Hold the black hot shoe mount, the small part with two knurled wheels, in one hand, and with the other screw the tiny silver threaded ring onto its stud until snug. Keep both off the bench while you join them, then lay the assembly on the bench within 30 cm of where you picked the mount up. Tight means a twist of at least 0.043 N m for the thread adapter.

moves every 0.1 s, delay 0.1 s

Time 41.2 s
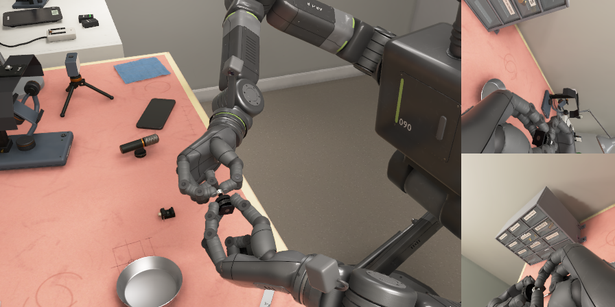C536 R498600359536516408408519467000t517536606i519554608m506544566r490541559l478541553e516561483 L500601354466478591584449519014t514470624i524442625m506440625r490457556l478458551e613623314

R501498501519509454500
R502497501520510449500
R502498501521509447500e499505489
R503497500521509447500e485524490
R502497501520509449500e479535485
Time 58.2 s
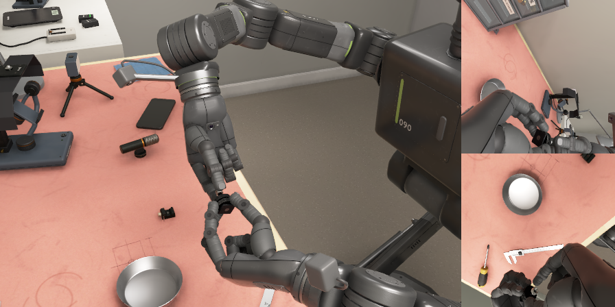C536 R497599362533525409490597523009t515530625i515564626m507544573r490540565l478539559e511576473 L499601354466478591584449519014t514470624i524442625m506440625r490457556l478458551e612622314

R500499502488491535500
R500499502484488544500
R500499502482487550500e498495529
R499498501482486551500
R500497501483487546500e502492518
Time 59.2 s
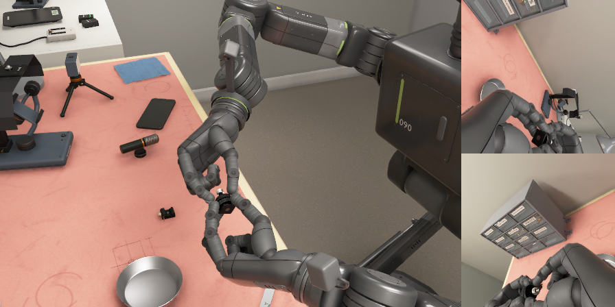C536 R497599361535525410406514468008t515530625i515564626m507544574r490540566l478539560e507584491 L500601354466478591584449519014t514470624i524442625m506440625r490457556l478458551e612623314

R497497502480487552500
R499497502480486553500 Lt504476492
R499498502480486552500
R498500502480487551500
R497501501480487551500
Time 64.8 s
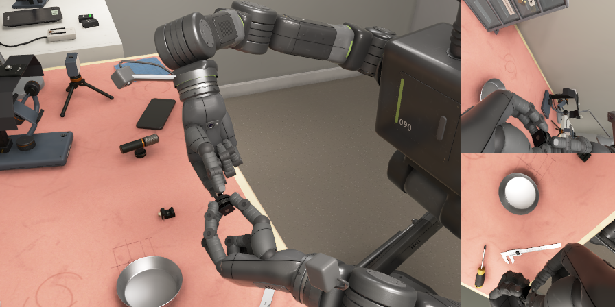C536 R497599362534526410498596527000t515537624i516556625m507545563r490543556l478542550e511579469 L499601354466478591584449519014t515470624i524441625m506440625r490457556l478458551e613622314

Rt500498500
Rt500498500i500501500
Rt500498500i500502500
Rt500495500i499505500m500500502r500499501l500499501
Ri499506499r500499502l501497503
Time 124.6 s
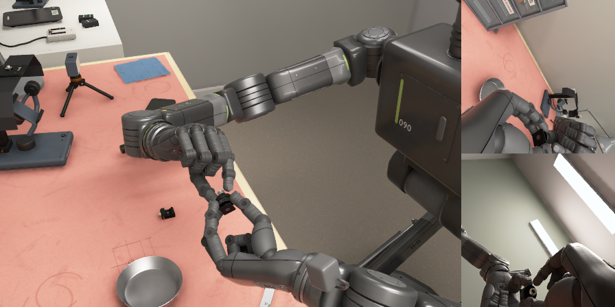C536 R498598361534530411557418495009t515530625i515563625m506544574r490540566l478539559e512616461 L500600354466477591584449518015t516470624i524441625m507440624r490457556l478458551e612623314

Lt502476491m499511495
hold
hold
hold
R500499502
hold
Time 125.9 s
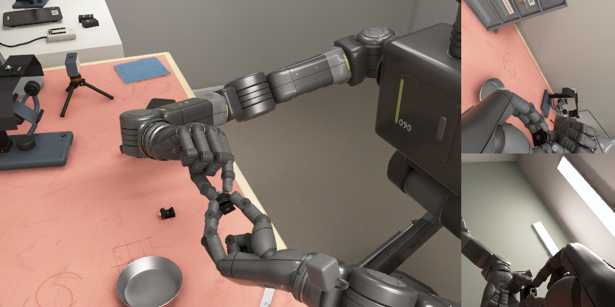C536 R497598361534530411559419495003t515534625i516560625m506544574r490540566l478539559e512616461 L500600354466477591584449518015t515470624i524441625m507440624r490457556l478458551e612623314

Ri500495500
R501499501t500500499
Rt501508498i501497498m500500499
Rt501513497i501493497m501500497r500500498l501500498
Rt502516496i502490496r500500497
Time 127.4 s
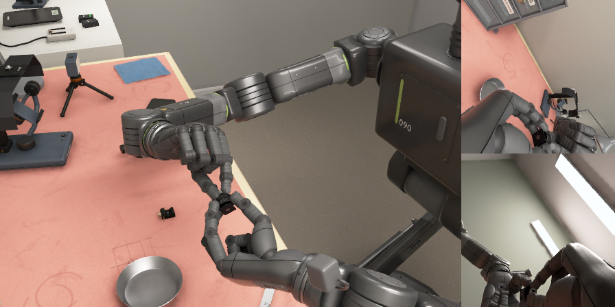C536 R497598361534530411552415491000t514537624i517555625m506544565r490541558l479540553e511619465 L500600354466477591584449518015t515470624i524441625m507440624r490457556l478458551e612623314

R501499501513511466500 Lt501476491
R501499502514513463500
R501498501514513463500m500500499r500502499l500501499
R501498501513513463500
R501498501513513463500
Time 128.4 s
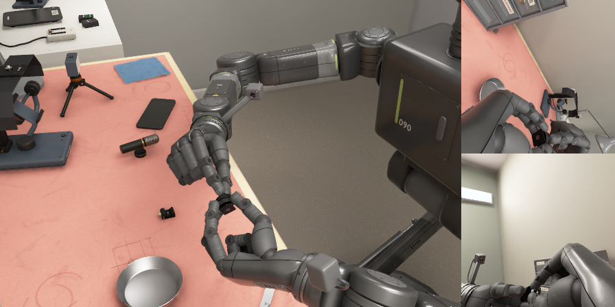C536 R498598361535530411438436454000t514538624i517555625m506545563r490543556l478542551e505613491 L500600354466477591584449518015t514470624i524441625m507439625r490457556l478458551e612623314

R499499501510509475500
R499499501506505486500t502508498i500495498
Rt501505499i500498499m500500501r500500501l501499501
Rm500499502r500499502l501499502
Rm500499503r500499503 Lt504476492
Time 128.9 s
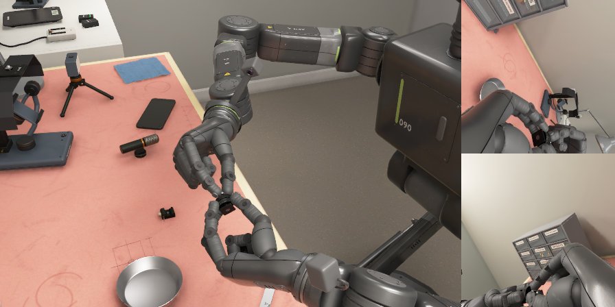C536 R497598361535530411415469457000t516537625i516555625m507545563r490543556l478542551e505595493 L500600354466477591584449518015t514469624i524441625m507439625r490457556l478458551e612623314

Rl500499502
R501499501500500500500t500503499i500498499m500500501r500500501l500500501
Rt500499500i500499500m500501498r500501498l500500499
Ri500501500
Rt500499500i500502500
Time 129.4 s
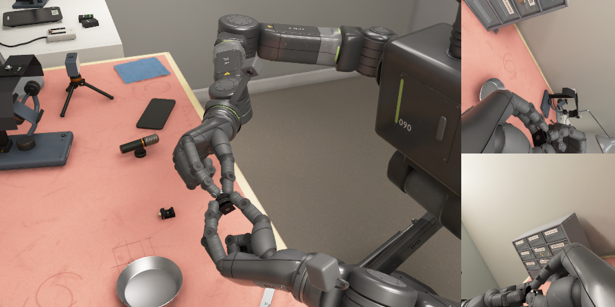C536 R497598361535530411415469457000t516536625i516556625m507544565r490542558l478541553e505595493 L500600354466477591584449518015t515470624i524441625m507439625r490457556l478458551e612623314

Rt500498500i500503500
Rt500497500i499503500
Rt500494499i499505500m500498503r500498503l501499502
R501498501t500496499m500500504r500499504l501498503
Rt500498500m500499507r500499503l500499505
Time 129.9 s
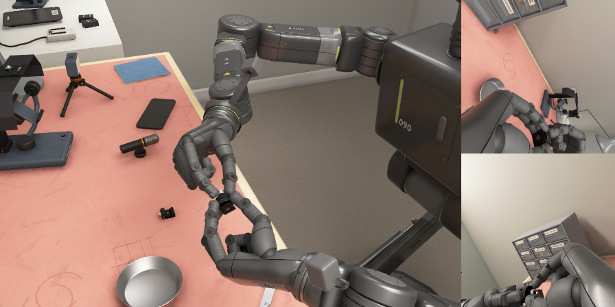C536 R497598361535530411415469457005t516532625i516560625m507545564r490542557l478541552e505595493 L500600354466477591584449518015t515470624i524441625m507439625r490457556l478458551e612623314

Ri500502500m500500504r500497504
Rm500501504r500498504l500500502
Rm500500502l500500502
R501499501499500502500m500500502r500500502
R501500501498499505500m499500502r500500502l500500502
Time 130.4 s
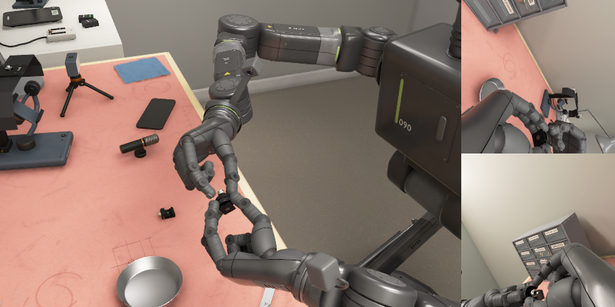C536 R497598361535530411415469457009t516530625i516563625m507544572r490539564l478539557e505595492 L500600354466477591584449518015t515470624i524441625m507439625r490457556l478458551e612623314

R501500500496496511500
R500499501493493519500m500500502r500501501l501500501
R501499501489490528500r500501501
R501499501485487537500
R500499502483486543500
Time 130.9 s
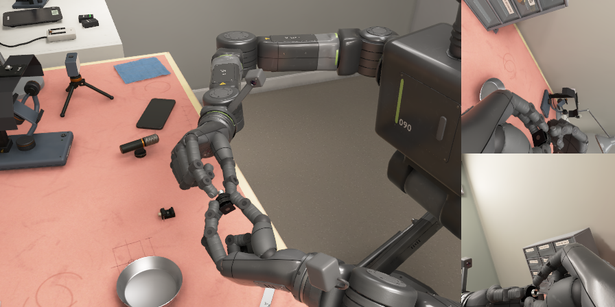C536 R498598361535531411435440454008t516530625i516563625m506544574r490540566l479539559e505613490 L500600354466477591584449518015t515470624i524441625m507439625r490457556l478458551e612623314

R499500503482486545500
R500500502481485546500e515538462
R501501502482484546500
R501500501484485542500
R502499502486488535500
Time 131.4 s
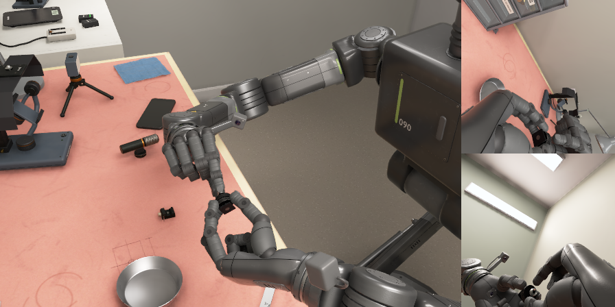C536 R497598361534530411501405468008t516530625i516563625m507544574r490540566l479539559e510628477 L500600354466477591584449518015t515470624i524441625m507439625r490457556l478458551e612623314

R503498502490491524500
hold
hold
R501499502500500500500
hold
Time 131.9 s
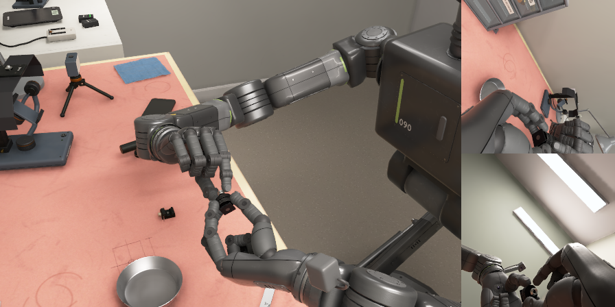C536 R498598361534530411537409484008t516530625i516563625m507544574r490540566l479539559e511624467 L500600354466477591584449518015t515470624i524441625m507439625r490457556l478458551e612623314

Rt500504500i500499501
R500498502t500506500i500497501
Ri500496500
Rt499505500i500493500
R500498502t499501500i500493500
Ri501494500
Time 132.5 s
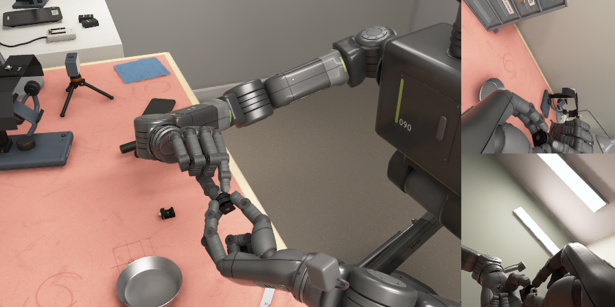C536 R497598361534530411537409484001t515535625i516559626m507544574r490540566l479539559e511623467 L500600354466477591584449518015t515470624i524441625m507439625r490457556l478458551e612623314

Rt500504499
Rt501510497i501493497m500500499r500500499l500500499
R501499501500500499500t501512496i501492496m500500497r500500497l500500497
R501499501503503492500t501509497i501494497
R501499501507506483500m500500497r500500497
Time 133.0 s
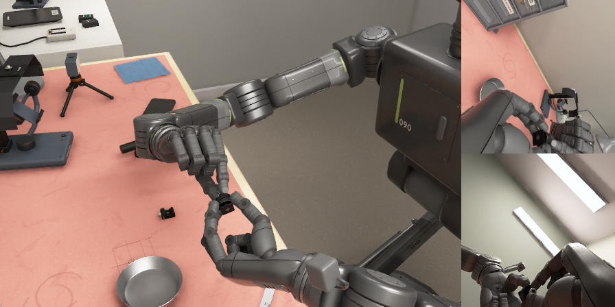C536 R497598361534529411536408484000t515537624i516556625m507544572r490540564l479540557e511624468 L500600354466477591584449518015t515470624i524441625m507439625r490457556l478458551e612623314

R501499502510509473500m500500497r500500497l500501498
R501498502512511467500m500500497l501501498
R501498501513512463500m500500497r500500497l500501498
R501498501514513462500t502509498i501493498m500500497l500501498
R501498501514513462500t503510497i501492497m500500497r500501497l500500498
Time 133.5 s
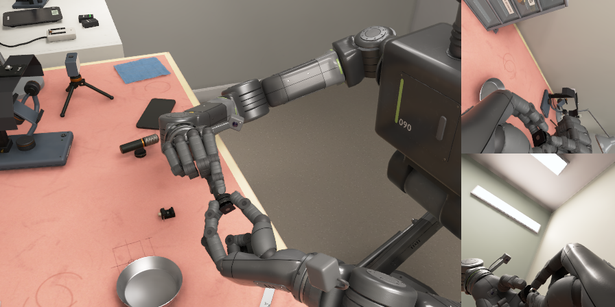C536 R497598361535530411490407465000t514537624i516556625m507544568r491540561l479541554e510628480 L500600354466477591584449518015t515470624i524441625m507439625r490457556l478458551e612623314

R501498501514512463500t503512496i501491497m500500497l500501498
R500498500514512463500t504513496i502490497m500500497l500501498
R500498500514512464500r499501498
R500499501512511469500t504512496m500501498
R500499501510509475500i501490496r499501499
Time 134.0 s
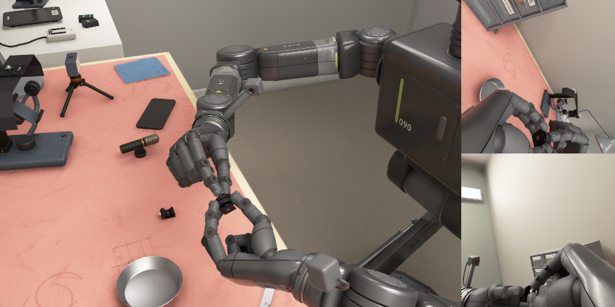C536 R497598361535529411427448454000t514538624i517555626m507544564r490541557l478542551e505604492 L500600354466477591584449518015t515470624i524441625m507439625r490457556l478458551e613623314

R500499501506506486500 L500499502
hold
hold
hold
hold
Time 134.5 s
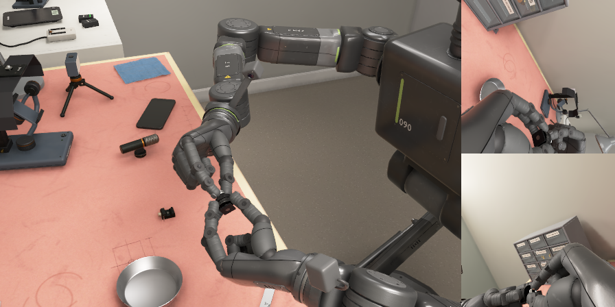C536 R497598361534530411417465457000t515537624i516555625m507545563r490542556l478542551e505597493 L499600354466477591584449518015t515470624i524441625m507439625r490457556l478458551e612623314

Rt502506498i501495498
Rt501500500i500499500
Rt500499500i500501500
Rt500499500i500502500
Rt501499500i500502500
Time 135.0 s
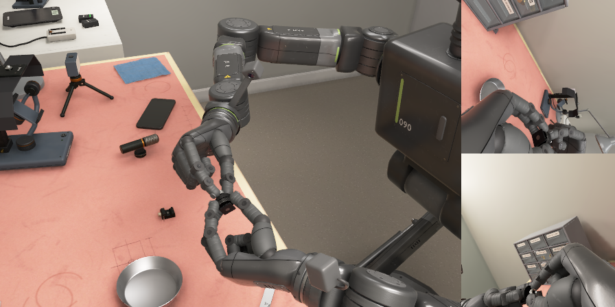C536 R497598361534530411417465457001t514535625i516556625m507545563r490542556l478542551e505597492 L500600354466477591584449518015t515470624i524441625m507439625r490457556l478458551e612623314

Rt501498500i500503500
Rt501495500i499506500m500498503r500499503l501498502
Rm500499503l500499503
Rm500499507r501497504l501498505
Rt500499499r500499506l500499504
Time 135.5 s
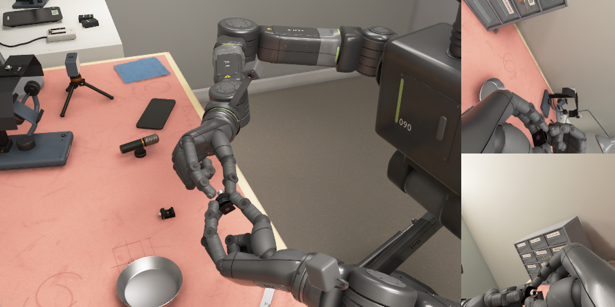C536 R497598361534530411417465457008t515530625i515563625m507544567r490540560l478540554e505597492 L500600354466477591584449518015t515470624i524441625m507439625r490457556l478458551e612623314

Rm500500503
Rt500501500m499500502l500500502
R501499501499499501500m499500502r500500502l500500502
R501499500498498504500r500500502
R501499500496496511500m500500502
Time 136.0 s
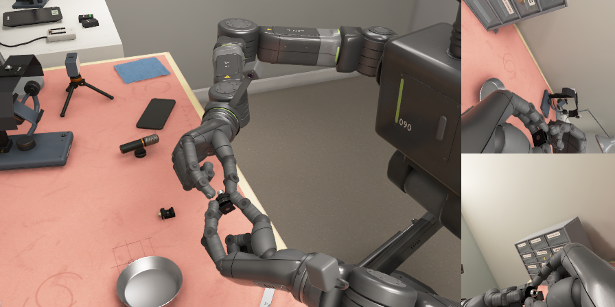C536 R497598361534529411418463456008t515530624i515563625m506544571r490540565l478540558e505598492 L500600354466477591584449518015t515470624i524441625m507439625r490457556l478458551e612623314

R502498501492493521500m500500502l501500501
R502498501487489533500m500500502
R501499502484486543500m500500502
R499500502481484549500
R499501503480483552500
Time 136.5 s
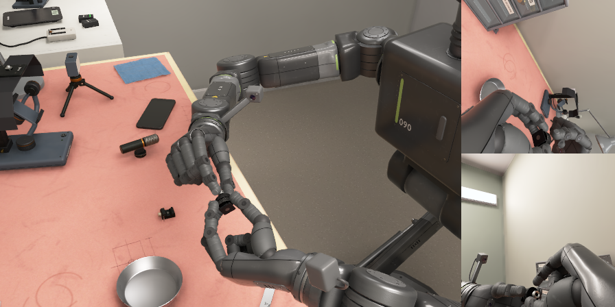C536 R498597361535531411464417457008t515531625i515563625m506543574r490540566l479540559e508623485 L500600354466477591584449518015t515470624i524441625m507439625r490457556l478458551e612623314

R500502502481484548500
R501500502484487541500
R502499502489490528500
R502498502494495514500
hold
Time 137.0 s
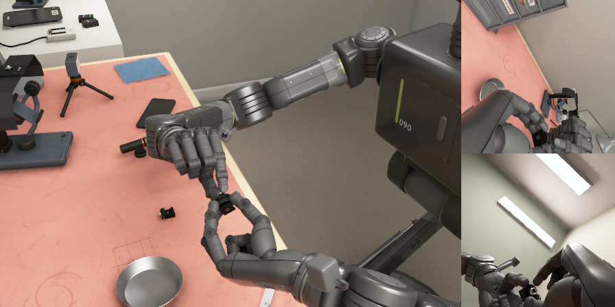C536 R497598361534530411524406477008t515531625i515563625m506543574r490540566l479540559e511627472 L500600354466477591584449518015t515470624i524441625m507439625r490457556l478458551e612623314

hold
hold
R500499502t500505500i500496500
hold
R500498502t500505500i501495500
Rt500505500i501495500
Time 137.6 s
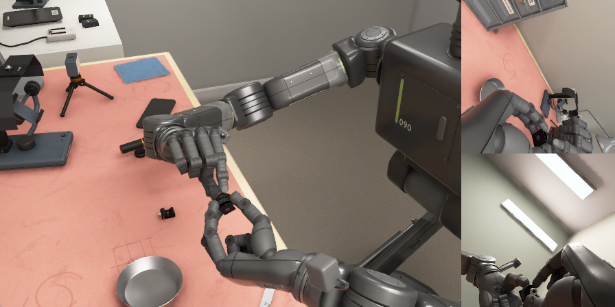C536 R497598361534530411525406478002t515534625i516560625m506543574r490540566l479540559e511627470 L500600354466477591584449518015t515470624i524441625m507439625r490457556l478458551e612623314

Rt500500499i501495500
Rt500500499i500495500
Rt500505499i500497499
Rt501512497i501493497m500500498r500501498l500500498
Rt502517495i502489495m500500497r500500497 Lt502475491
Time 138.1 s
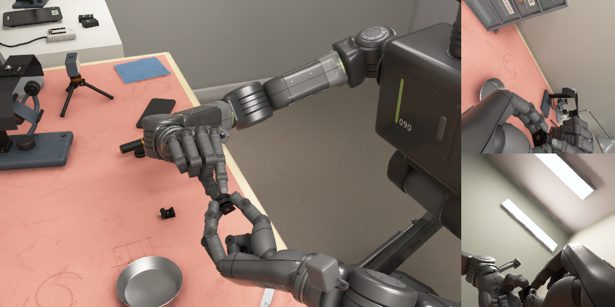C536 R497598361534530411525406478000t515536625i516556625m506543574r490540566l479540559e511627471 L500600354466477591584449518015t515470624i524441625m507439625r490457556l478458551e612623314

Rt502515495m500500497l501500497
Rm500500497r500500497
R501499501t502512496i501492497m500500497r500500497l501501498
Rt502510497i501493498m500500497r500500497l500500498
Rt503511496i501492497m500500497r500500497l500500498
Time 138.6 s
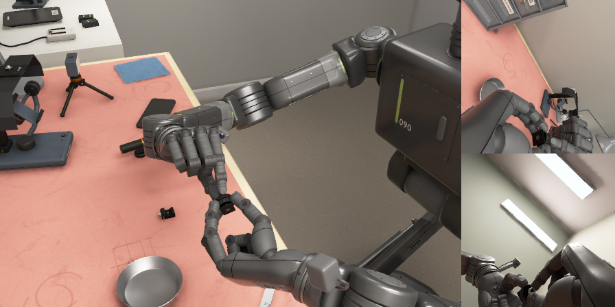C536 R497598361534530411525406478000t514537624i516555625m506544570r490540562l479540555e511627470 L500600354467477591584449518015t514470624i523441625m507439625r490457556l478458551e612623314

Rt503513496i502490496m500500497r500500497l500500498
Rm500500497l500501498
R501499501502501496500m500500497r500501498l500501498
R501499501505504488500m500500497r500501498l500501498
R501499502508507478500
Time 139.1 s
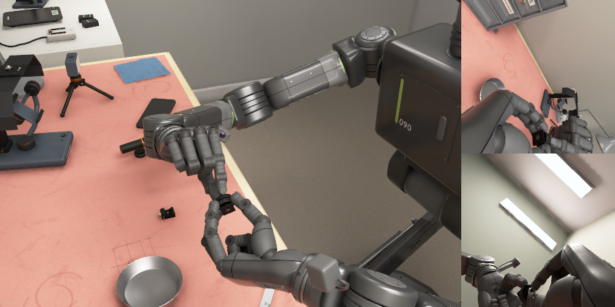C536 R497598361534530411521405476000t514537624i517554625m506544565r490540558l478541552e511627471 L500600354467477591584449518015t514470624i523441625m507439625r490457556l478458551e612623314

R501499502511510470500
R501498502513512465500t504514496m500501499r500501499
R502498501513513463500
R502498501513512463500
R502498501513512463500t505513496r499502499
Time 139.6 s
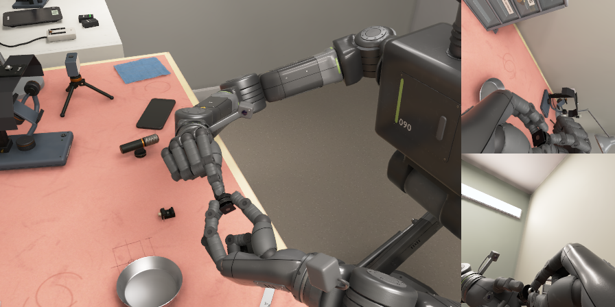C536 R497598361534530411460419458000t513538624i517554625m506545563r490541557l478541551e508624486 L500600354467477591584449518015t514470624i523441625m507439625r490457556l478458551e612623314

R502497501514512463500
R502498501514512463500
R501498501513512466500t507513495
R501499501511510472500 Lt504475491
R501498501508507481500e502467498
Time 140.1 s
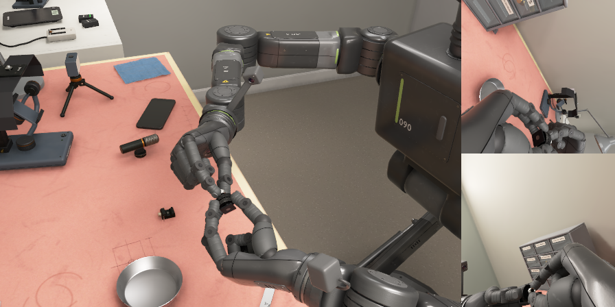C536 R497598361534529411419461456000t513539624i517555625m506545563r490543556l478541551e505601492 L500600354466477591584449518015t514470624i523441625m507439625r490457556l478458551e612623314

R501498501504504490500
hold
hold
hold
Rt503509497i501492497
Rt501503499i500497499
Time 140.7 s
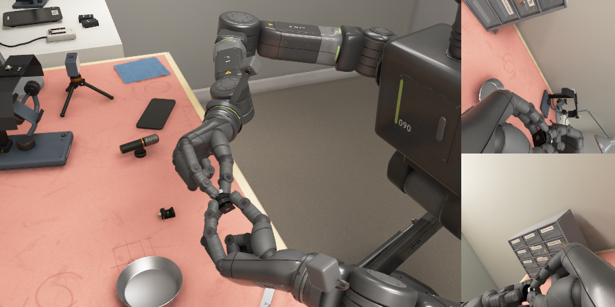C536 R497598361534530411413474458000t515539624i517555625m506545563r490543556l478541551e505593492 L500600354466477591584449518015t515470624i524441625m507440625r490457556l478458551e612623314

Rt500499500i500501500
Ri500501500
Rt501499500i500502500
Rt501499500i500502500
Rt502498500i500504500
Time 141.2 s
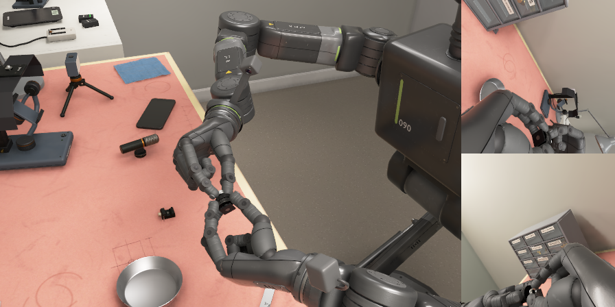C536 R497598361534530411413474458001t514535624i516557625m506545563r490543556l478541551e505593492 L500600354466477591584449518015t515470624i524441625m507439625r490457556l478458551e612623314

Rt502498499i500502500
hold
hold
Rt500499500m500500501r500500501l500500501
Ri499501500m500498504r500498504
